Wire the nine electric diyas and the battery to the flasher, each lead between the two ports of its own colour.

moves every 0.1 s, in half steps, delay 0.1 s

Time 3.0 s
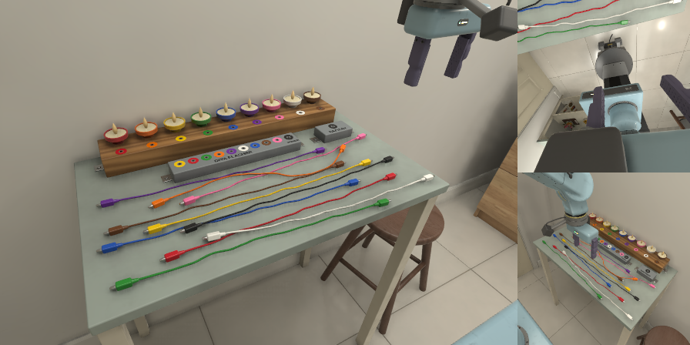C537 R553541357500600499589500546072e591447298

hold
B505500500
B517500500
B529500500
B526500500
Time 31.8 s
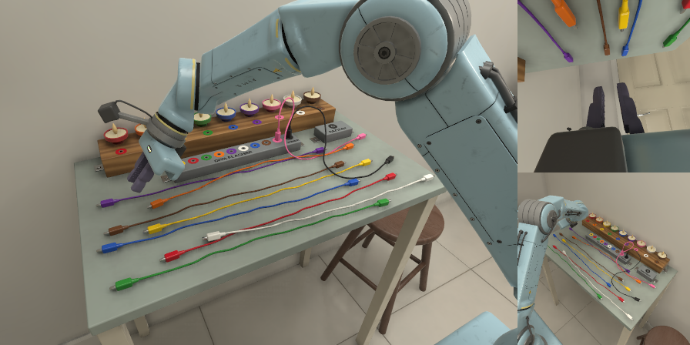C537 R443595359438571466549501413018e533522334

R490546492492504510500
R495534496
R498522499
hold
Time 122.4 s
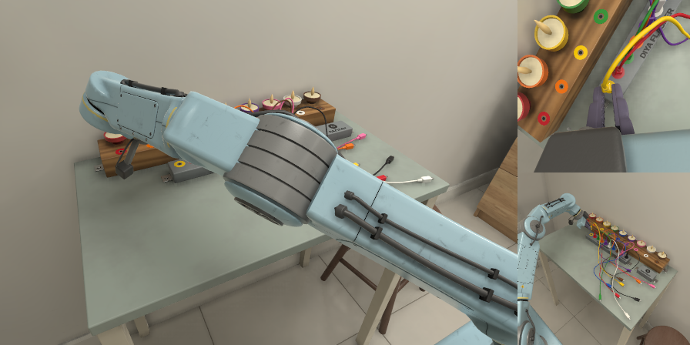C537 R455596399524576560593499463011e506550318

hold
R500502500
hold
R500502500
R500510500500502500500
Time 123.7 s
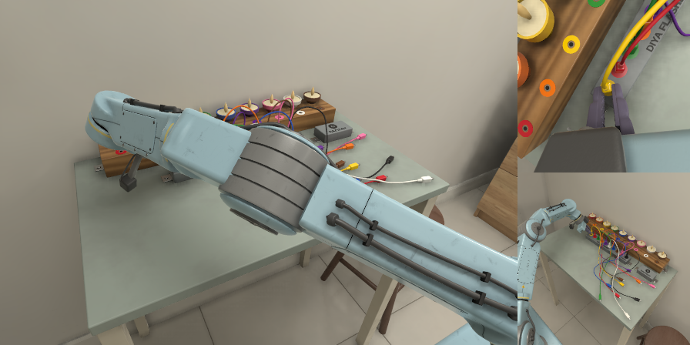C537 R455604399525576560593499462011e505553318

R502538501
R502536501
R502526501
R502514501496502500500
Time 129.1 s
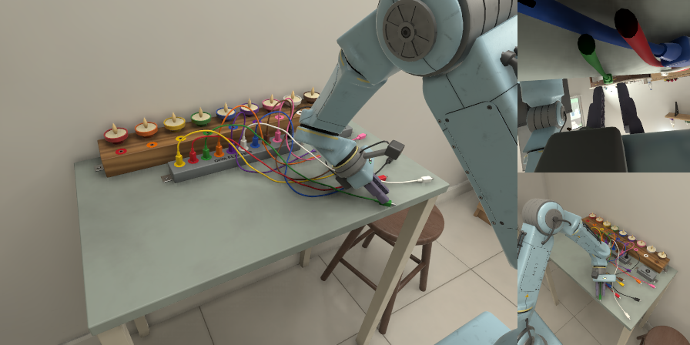C537 R568609374573564475531501595018e544514336

R503510499
R502506501
hold
hold
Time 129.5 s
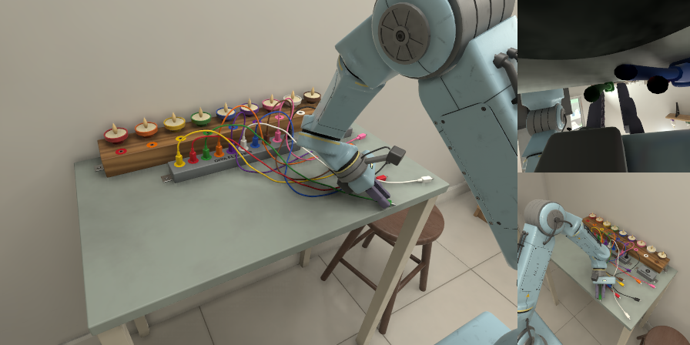C537 R568611374573564475531501595018e544515337

R498500499500500500482
hold
R500500500
hold
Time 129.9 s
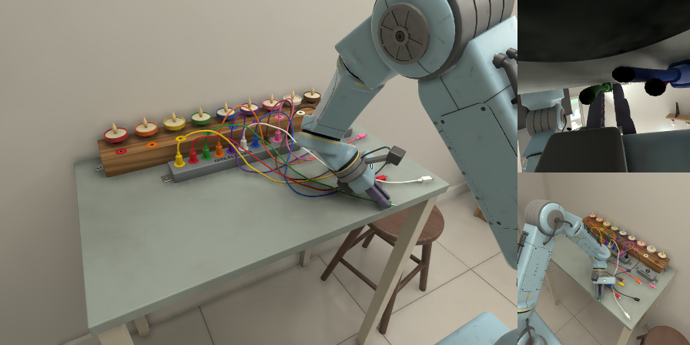C537 R568611374573564475531501595011e544515337

hold
hold
hold
hold
R497484501
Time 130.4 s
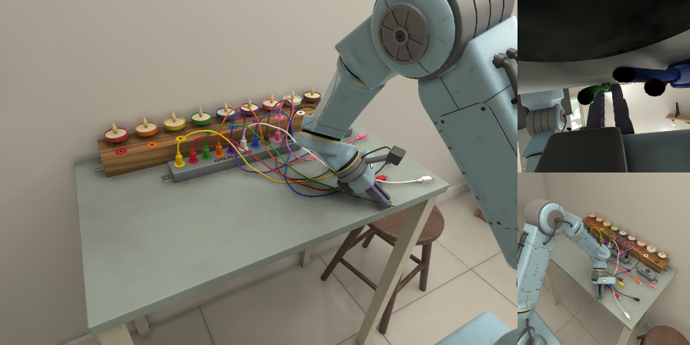C537 R568611374573564475531501595011e544515337

R495466502503502503500
R490448505508504512500
R479436509514506520500
R456424519519508529500
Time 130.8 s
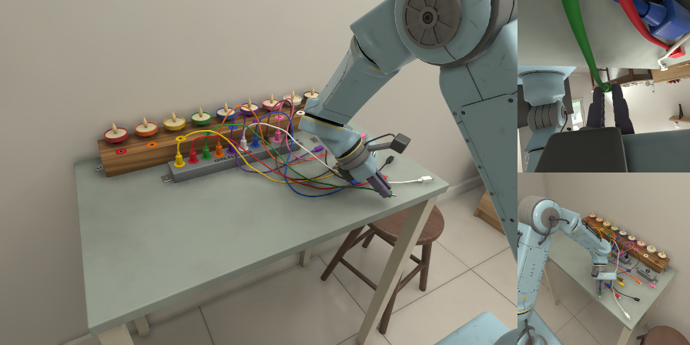C537 R566603375568569477533499594011e547510333

R435418529521510534500
R419422537522512537500
R411434542523512539500
R399446549525512540500
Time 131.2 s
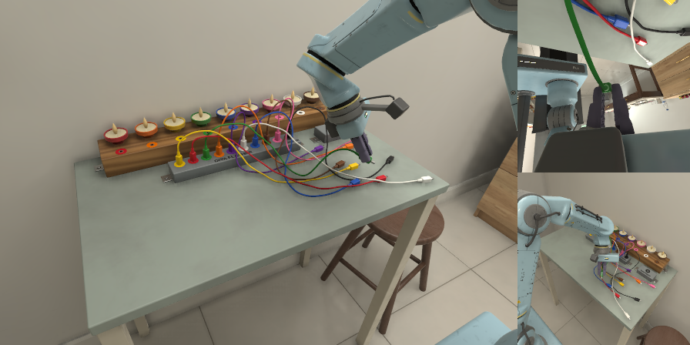C537 R549585383543589487543493590011e559501325

R394454551525512540500
R392464552526512538500
R391472554526512538500
R386478556525512540500e477516510
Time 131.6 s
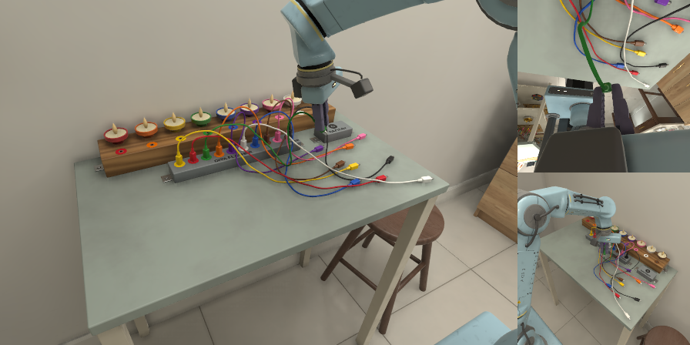C537 R528576393519598500552490585011e559501325

R385486558525512540500
R385494558527512541500
R384500560527512541500
R388508562525512540500
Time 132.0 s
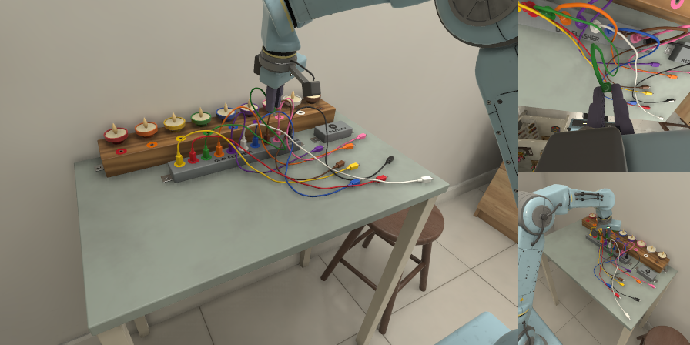C537 R504573405490598518562491578011e553505328

R388518562525512540500
R391532561525512540500
R402544554524512537500
R424552546520510531500
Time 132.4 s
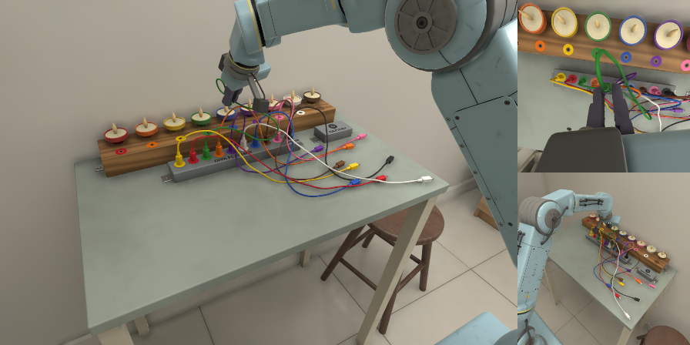C537 R478579419464585539571498570011e543514335

R446554535517508524500
R467548524
R482540514503502503500
R491530507
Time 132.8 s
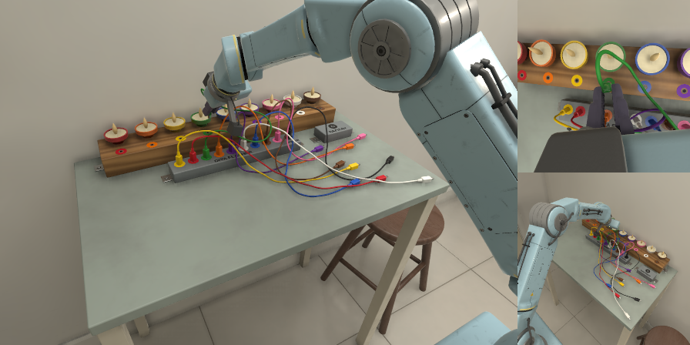C537 R469588424457577546574500568011e539521340

R497522503
R499512502
hold
hold
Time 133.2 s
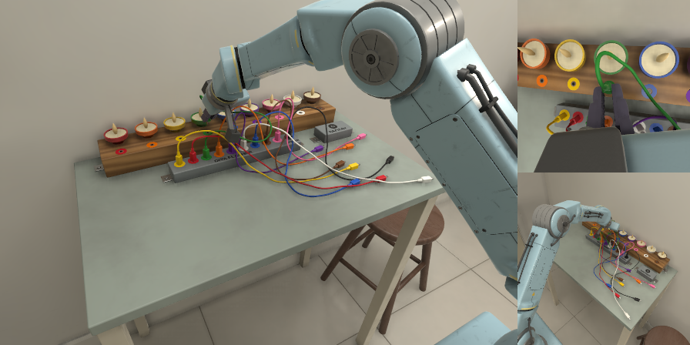C537 R468591425457577547574500568011e538522341

hold
R501512498
R500524496503500499500
R499526497
R500520500
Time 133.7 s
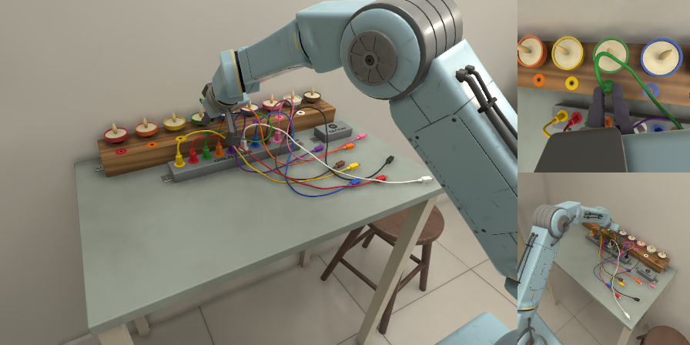C537 R468594425457577547574500568011e537523341

R502518501
R500518500
R500518500
R500526500
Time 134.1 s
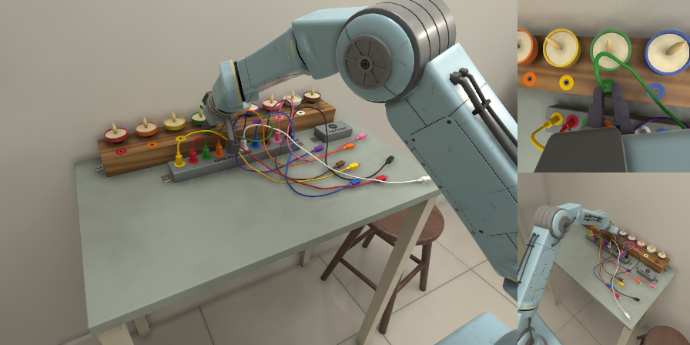C537 R468597424457576548574499568011e537524342

R500534500
R501540498
hold
R503528499
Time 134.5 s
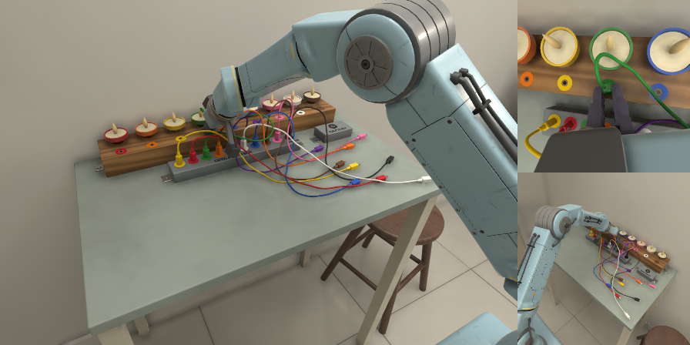C537 R468600425456575549573499568011e537525343

R501514498
R501500498
R501496498
hold
